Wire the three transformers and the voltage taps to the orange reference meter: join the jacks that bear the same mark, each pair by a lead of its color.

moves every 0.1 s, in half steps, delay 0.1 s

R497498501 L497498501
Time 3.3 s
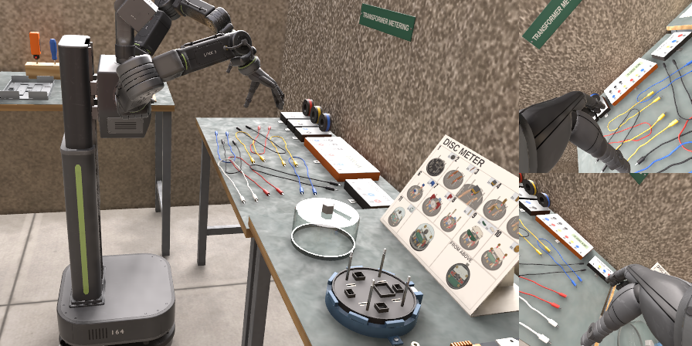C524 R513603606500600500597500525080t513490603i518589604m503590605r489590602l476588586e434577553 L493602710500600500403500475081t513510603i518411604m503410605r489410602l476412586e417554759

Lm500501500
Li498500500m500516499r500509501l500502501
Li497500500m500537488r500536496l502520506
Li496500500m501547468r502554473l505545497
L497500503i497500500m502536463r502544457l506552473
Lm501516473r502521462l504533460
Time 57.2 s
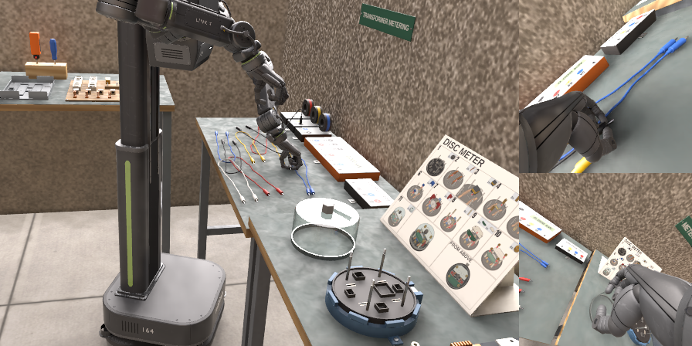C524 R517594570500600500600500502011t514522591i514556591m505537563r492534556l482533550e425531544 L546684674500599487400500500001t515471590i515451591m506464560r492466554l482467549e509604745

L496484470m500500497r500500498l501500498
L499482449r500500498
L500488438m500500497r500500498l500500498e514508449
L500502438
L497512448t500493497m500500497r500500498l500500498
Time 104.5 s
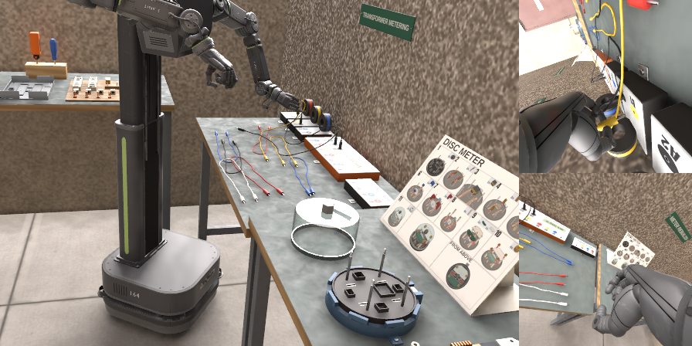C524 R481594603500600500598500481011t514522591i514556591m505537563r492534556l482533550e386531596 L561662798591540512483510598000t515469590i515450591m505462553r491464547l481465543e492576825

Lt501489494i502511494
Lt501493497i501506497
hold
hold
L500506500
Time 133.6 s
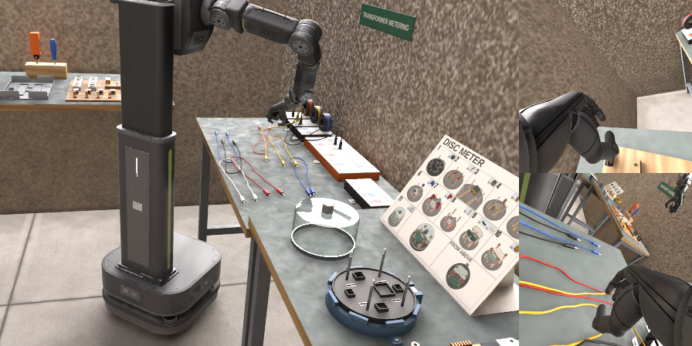C524 R532663740498600507412495548011t514523590i514557592m505537562r492534556l482533550e546563683 L388595845500600500440500420011t515477591i514444592m505463563r491466556l482467550e317523787

R484512420464470512500
R484512420465470510500
R484512420464468508500
R484512420462468507500
R482512419463468505500
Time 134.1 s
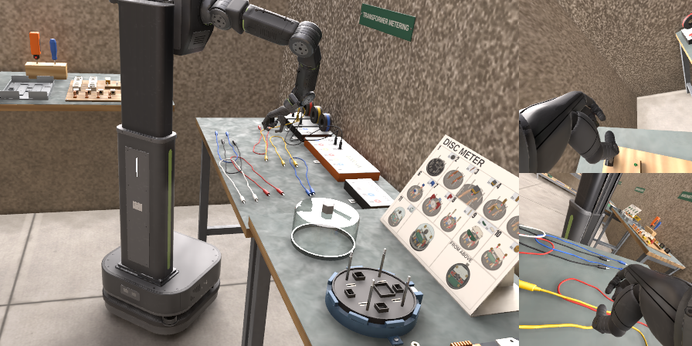C524 R528666723491598481404497527011t514523590i514557592m505537562r492534556l482533550e546565684 L388595845500600500440500420011t515477591i514444592m505463563r491466555l482467550e317523787

R482512419462470502500
R482514419462470500500
R481518421462470500500
R482528433470474499500
R488538449477480498500
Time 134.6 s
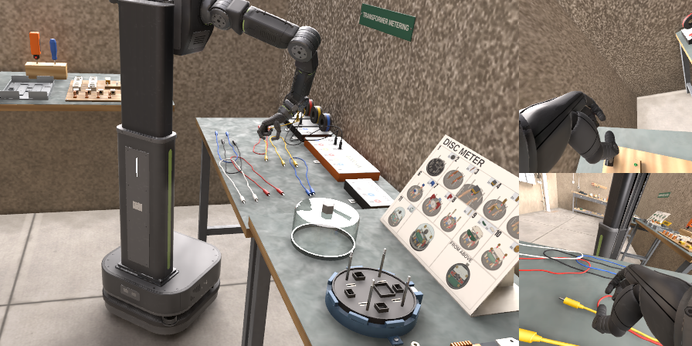C524 R524669705497589455400499506011t514523590i514557592m505537562r492534556l482533550e546569686 L388595845500600500440500420011t515477591i514444592m505463563r491466556l482467550e317523787

R493536468486488498500
R496522485
hold
hold
hold
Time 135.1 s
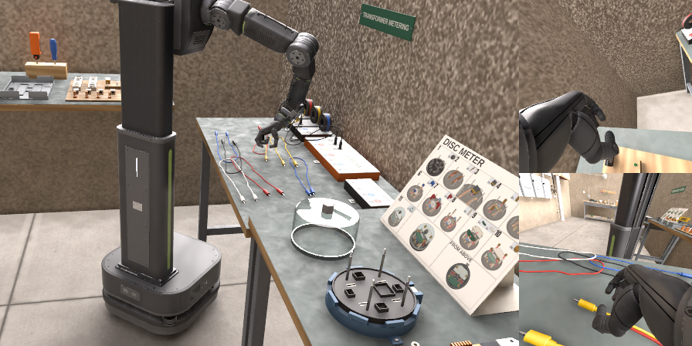C524 R523674700501585447400500498011t514523590i514557592m505537562r492534556l482533550e545575689 L388595845500600500440500420011t515477591i514444592m505463563r491466556l482467550e317523787

R500520480
R501540463500502500500
R502556457
R501556465
R500538480
R498518490
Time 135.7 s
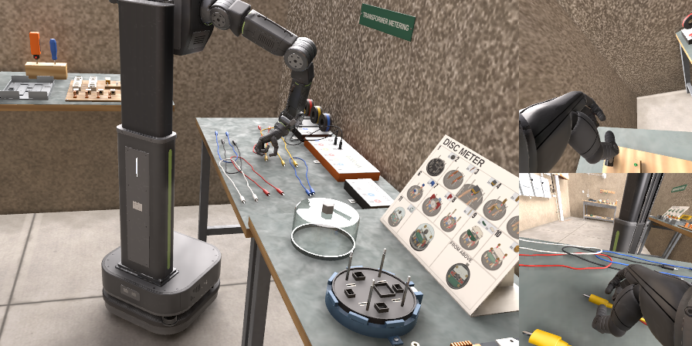C524 R523682694500585447400500500011t514523590i514557592m505537562r492534556l482533550e544580689 L388595845500600500440500420011t515477591i514444592m505463563r491466555l482467550e317523787

hold
Rl500500501
hold
hold
hold
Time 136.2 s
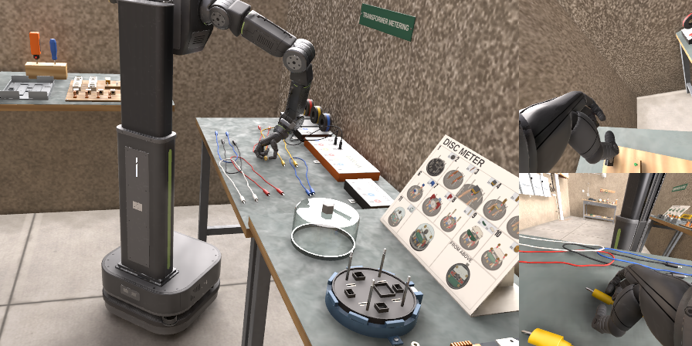C524 R523683693500585447400500500011t515523590i514556591m505537562r492534555l482533550e543581690 L388595845500600500440500420011t515477591i514444592m505463563r491466555l482467550e317523787

Rt499500501l501500501
hold
R500504496
R500502496
hold
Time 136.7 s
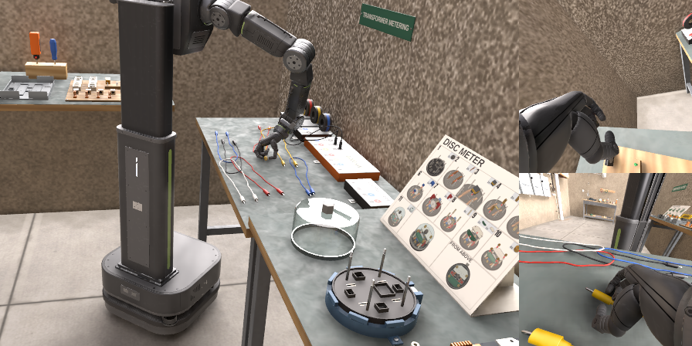C524 R523683693500585448400500500011t515523590i514556591m505537562r492534556l483533550e543581690 L388595845500600500440500420011t515477591i514444592m505463563r491466556l482467550e317523787

hold
hold
Rt499499501
Rl499500500
Rt500505500i500495500
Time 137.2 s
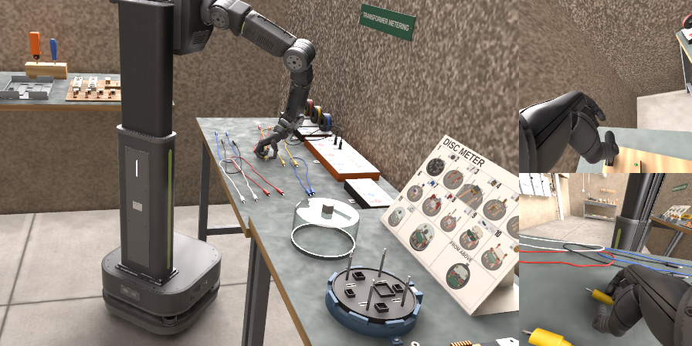C524 R523683693500585447400500499011t514523590i514556591m505537562r492534556l483533550e544581689 L388595845500600500440500420011t515477591i514444592m505463563r491466556l482467550e317522787

hold
hold
Ri501495500
Ri501495500l501500500
Rt500501500
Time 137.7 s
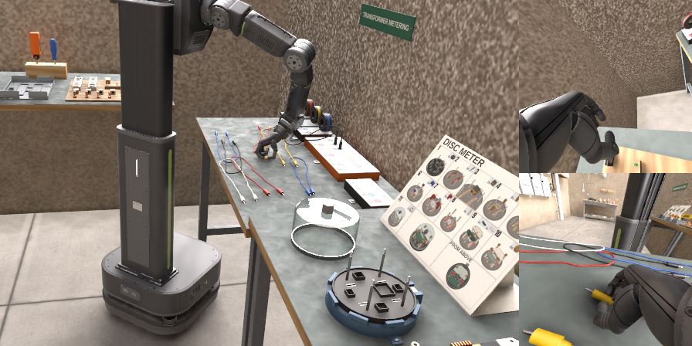C524 R523683693500585447400500499004t515527590i515551591m505537562r492534556l482532550e544581689 L388595845500600500440500420011t515477591i514444592m505463563r491466555l482467550e317522787

Rt500499499i500499499
R501502498t500504498i500495497m500500499r500500499l500500499
Rt500507497i501492496m500500497r500500497l500500498
Rt501508497i502492496
R501496498m500500497l501500498
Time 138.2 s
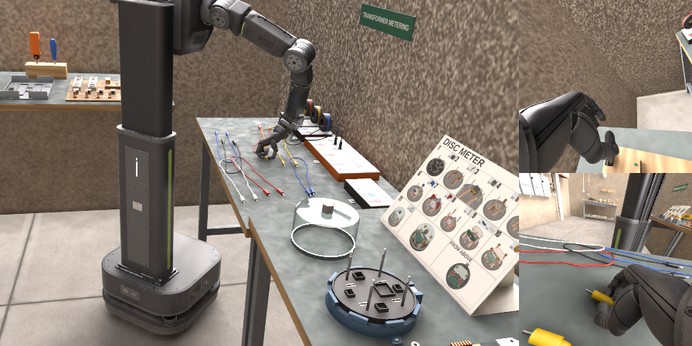C524 R523683693500585447400500499002t515527590i515548591m505537561r492534554l482533549e543581690 L388595845500600500440500420011t515477591i514444592m505463563r491466556l482467550e317523787

R501488498t500508497i501493497m500500497r500500498l501500498
R501476498r500500498
R501464498t500507497m500500497r500500498l500500498
R498456499t501504499i501496498r500500498l500500498
R499452497t501503499m500500498r500500498
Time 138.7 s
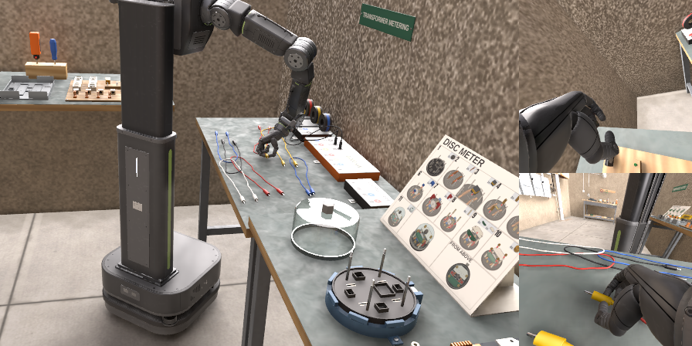C524 R523680693500585447400500499001t514528590i515547591m505537556r492533551l483533546e544578688 L388595845500600500440500420011t515477591i514444592m505463563r491466556l482467550e317523787

R499460497m500501499r500501498l500501499
R499476497
hold
hold
hold
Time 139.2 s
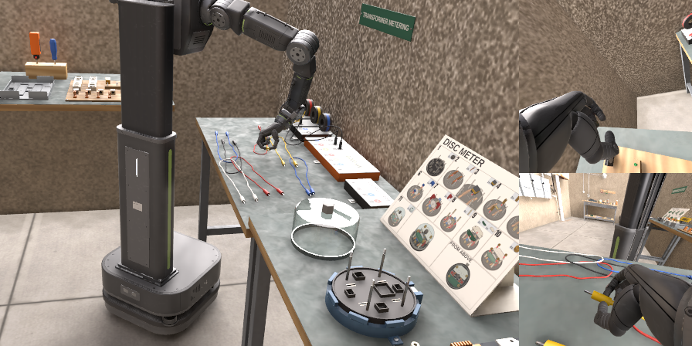C524 R523673693501585447400500499002t515527590i516547592m505538554r492534549l482534545e545572685 L388595845500600500440500420011t515477591i514444592m505463563r491466556l482467550e317523787

R508492501506506501500t500505498r499501500l500501500
R518484504515512500500t501508497i501493497r499501499l500501499
R531476505524520500500i501493496m500500499
R537472506531524499500i501492496
R543472506534528498500t501508497r500501499l500500499
R545472507535530496500
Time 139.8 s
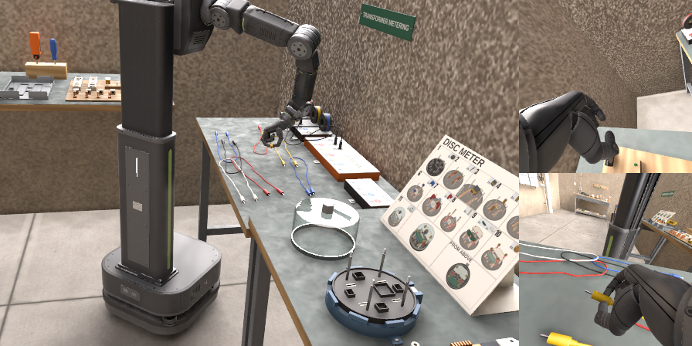C524 R527670694496590458400500509002t514528590i515547592m505538554r491535548l482535544e545566682 L388595845500600500440500420011t515477591i514444592m505463563r491466556l482467550e317523787

R545474507536530494500
R543476506536530492500m500500499
R543478506535530490500t501510496i502491495
R543480506535530490500t501508496r500501499
R542482508534530487500i502492496
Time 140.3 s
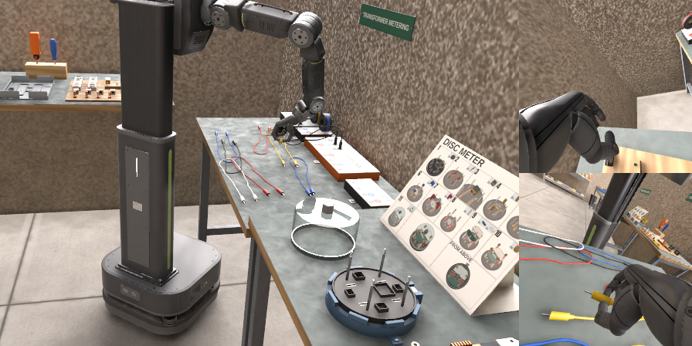C524 R537665697493598484405499531001t514528590i515547592m505538553r491536547l481535543e544556677 L388595845500600500440500420011t515477591i514444592m505463563r491466556l482467550e317523787

R542482508534528487500t501508496i501491495
R542482508533530484500i500492496
R540482509534530483500
R540484509532530482500i501491495
R540484509531530481500
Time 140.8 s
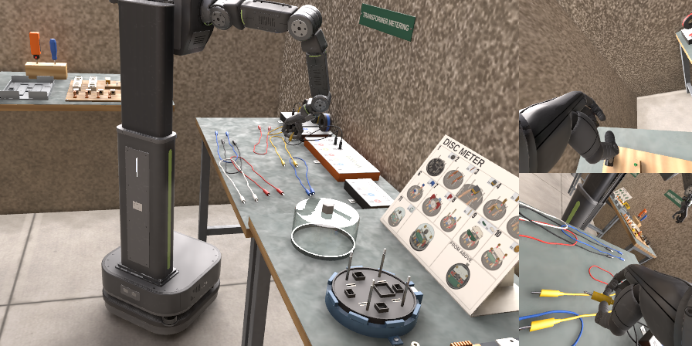C524 R547661700503599510414497551001t514528590i515547592m505538552r491537547l481535543e543550674 L388595845500600500440500420011t515477591i514444592m505463563r491466555l482467550e317523787

R540486509530530478500
R540486509530530478500t502507497i500492495
R539486511529530476500t502508497i500491495
R539486511529530476500t502507497i500492495
R539486511527530475500
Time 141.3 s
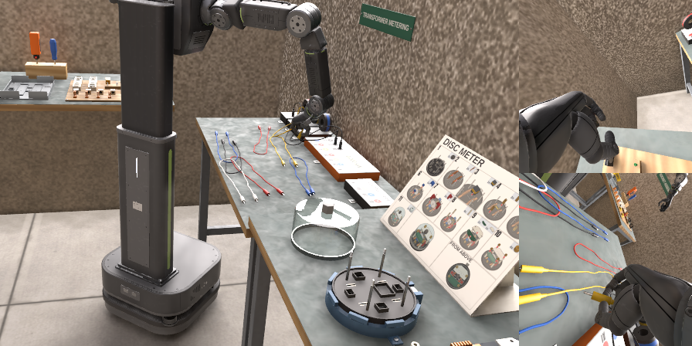C524 R556658703522593529426496568001t514528590i516547592m505538552r491537547l481535543e542548671 L388595845500600500440500420011t515477591i514444592m505463563r491466556l482467550e317523787

R539486511525530474500t502508497i502491495
R539486511523532473500
R538488513522532471500i501492495
R536488512520532470500i500492495
R536488512520530470500t502509496i501490494
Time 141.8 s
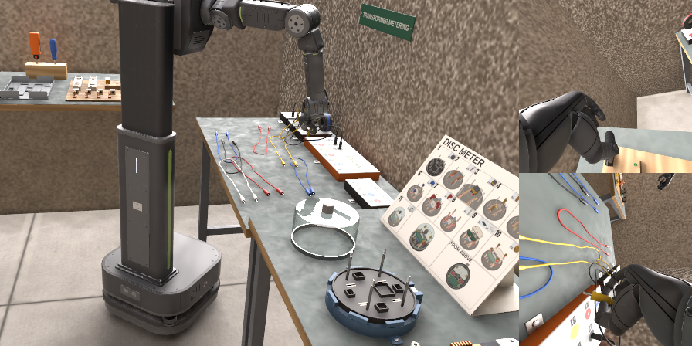C524 R566655706546581537443495582001t514528590i517547592m505538552r491537547l481535543e541548670 L388595845500600500440500420011t515477591i514444592m505463563r491466556l482467550e317523787

R538488513519530469500t501508496i502492495
R537488515517530468500t501508497
R537488515515532467500t501510496i502491494
R539488516515532467500t502511495i502489493
R539492516513532466500t502513494i501488492
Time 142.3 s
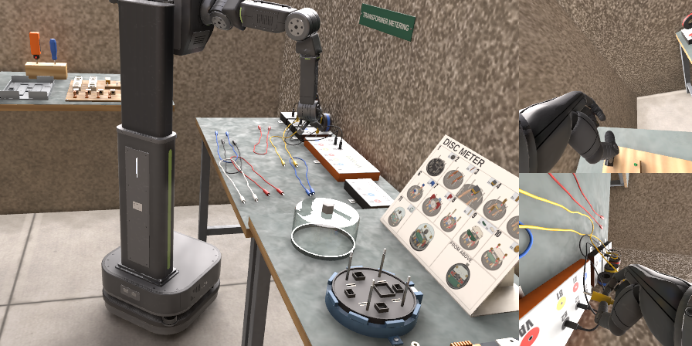C524 R575652709571562533462494592001t514528590i517547592m505538552r491537547l481535543e541551670 L388595845500600500440500420011t515477591i514444592m505463563r491466556l482467550e317523787

R537498515511530466500t503514493i502486491
R532522512509526471500t503516491i503485490
R525546512506522477500
R516560507505514485500t503516491i503485489e508580545
R505562502
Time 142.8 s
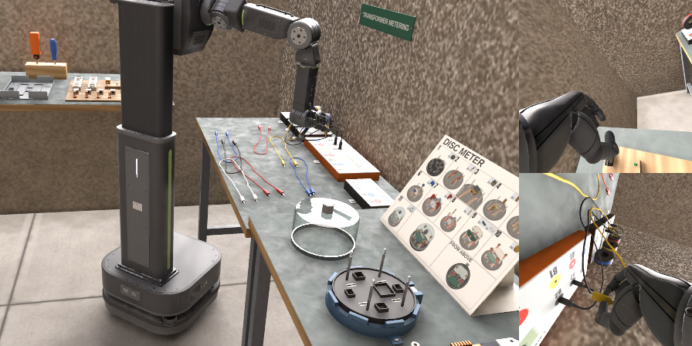C524 R583654712588542521480493598001t514529590i516547592m505538552r491537547l481535543e544561677 L388595845500600500440500420011t515477591i514444592m505463563r491466556l482467550e317523787

R498546499
R496526498
Rt503514493i503486491
Rt502509496i501491495
Rt502507497i501493496
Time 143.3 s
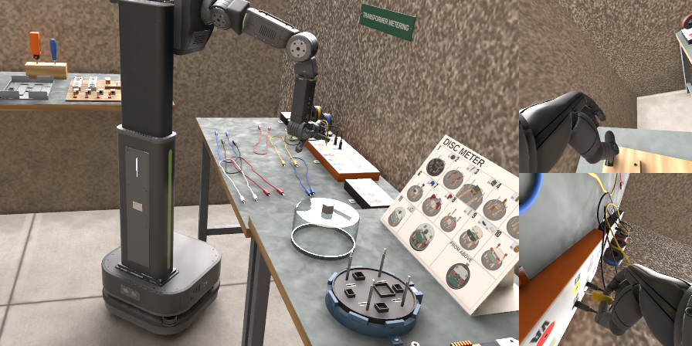C524 R584662712590538519483493598001t514529590i516547591m505538552r491537547l481535543e544571682 L388595845500600500440500420011t515477591i514444592m505463563r491466556l482467550e317522787

hold
hold
hold
hold
R497498501
hold
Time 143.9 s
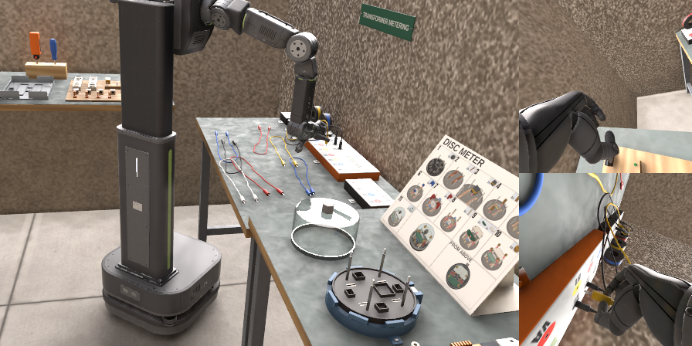C524 R584662712590539519483493598001t515528590i515547592m505538552r491537547l481535543e544571682 L388595845500600500440500420011t515477591i514444592m505463563r491466556l482467550e317522787

hold
hold
R498506499
R500512500
R500514500
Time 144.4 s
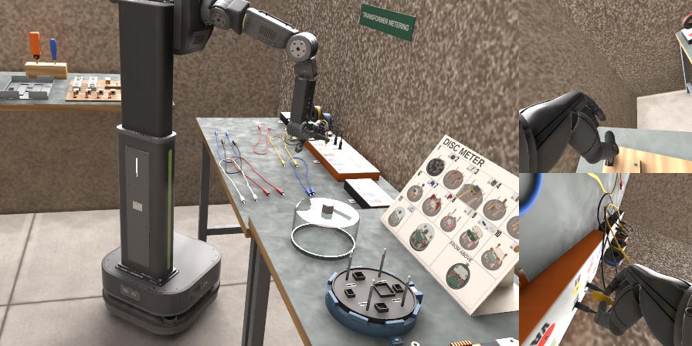C524 R584663712590539519483493598001t515528590i515547592m505538552r491537547l481535543e544571682 L388595845500600500440500420011t515477591i514444592m505463563r491466556l482467550e317522787

R500512500
R500510500
R498508499
R498508499
R499506497
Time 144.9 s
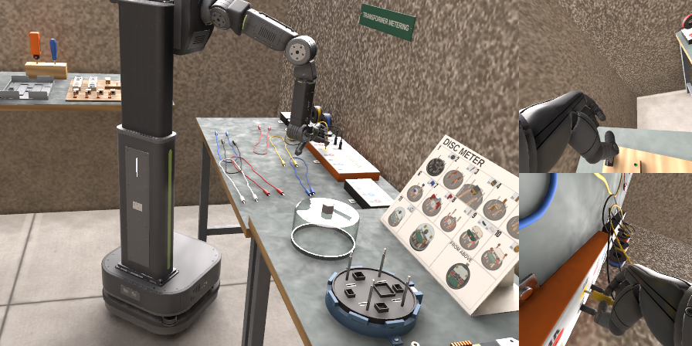C524 R584666713590539519483493598001t515528590i515547592m505538552r491537547l481535543e544574683 L388595845500600500440500420011t515477591i514444592m505463563r491466556l482467550e317522787

hold
R498502499
hold
hold
hold
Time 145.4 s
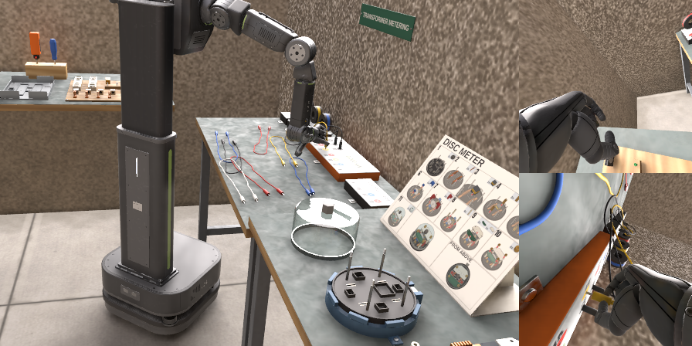C524 R584666712590538519483493598001t514528590i515547592m505538552r491537547l481535543e544575684 L388595845500600500440500420011t515477591i514444592m505463563r491466556l482467550e317522787

R499500497t502511495i503488492r500499500
R502502496501500503500t502514494i503486491
R502504496503500503500t502515493
R500508496505500504500e495510496
R499512497507500508500t502516492i503485490e493516492
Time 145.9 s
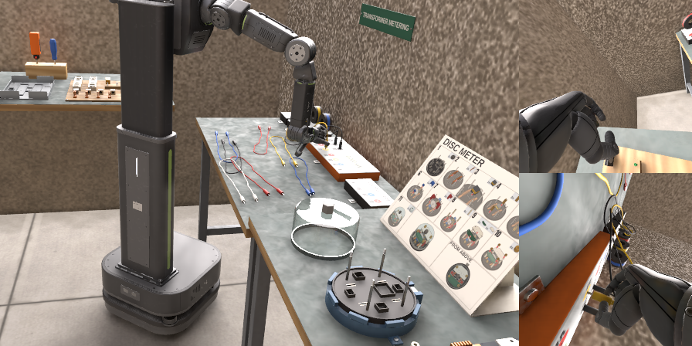C524 R584667712590540519483492598001t514529590i516547592m505538552r491536547l481535543e543576684 L388595845500600500440500420011t515477591i514444592m505463563r491466555l482467550e317522787

R499518497512500512500t503518489i504482487
R502520496518500515500t504521487i505480485
R502522496519500517500t505523484i505478482e487530499
R502520496514500513500t507525482i506476479e488528497
R500518496507500508500t508527480i507475477e489522495
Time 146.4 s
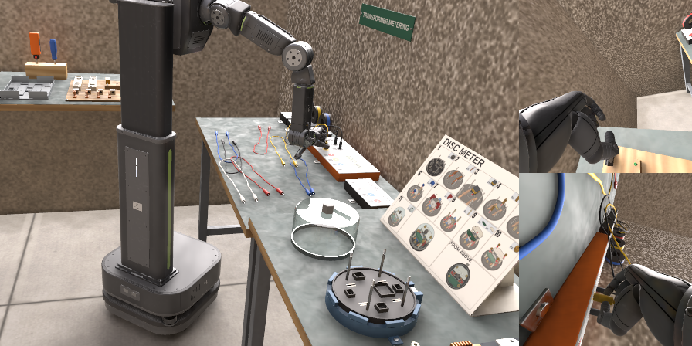C524 R585670712586545523484480597000t511530589i516547591m505538552r491536547l481535543e542580683 L388595845500600500440500420011t515477591i514444592m505463563r491466556l482467550e317522787

R499516497
R499514497500500500500i507474477
R500504500490500493500
R499496502481500485500
R499494502482500485500
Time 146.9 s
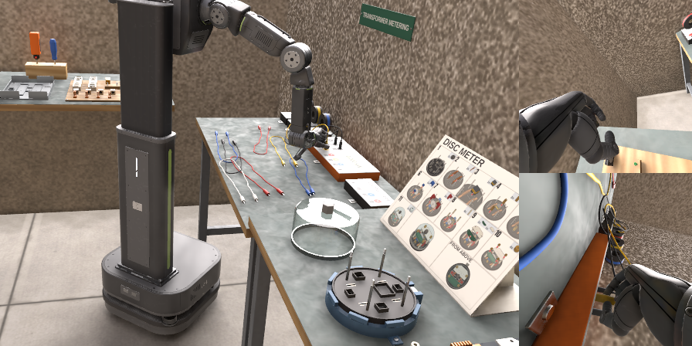C524 R584670712586545523484481597000t509531589i515548591m505538552r491536547l481535543e541581682 L387595845500600500440500420011t515477591i514444592m505463563r491466555l482467550e317522787

hold
hold
R498498499
hold
R498498499498500499500t507525481i506474479r500501500
Rt506522485i505477483r500501499l500501499
